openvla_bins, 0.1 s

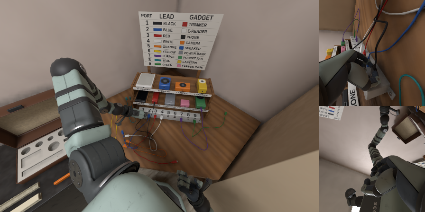R 110 246 384, 7 -72 -69, -88 -38 30, 14, tips 15 21 91, 14 58 92, 6 36 62, -9 34 55. L -118 72 764, 12 16 98, -98 -15 14, 5, tips 15 -26 91, 15 -51 92, 5 -38 53, -8 -36 47. Base. Head 40 49. Camera 1463, 0 -65 -76

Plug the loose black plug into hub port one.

128 128 128 128 128 128 44 128 128 128 128 128 128 128 128 128 128 128 128 129 128 128 128 128 128 0 128 128 128 128 128 128 128 128 128 128 128 128 128 128 128 128 128
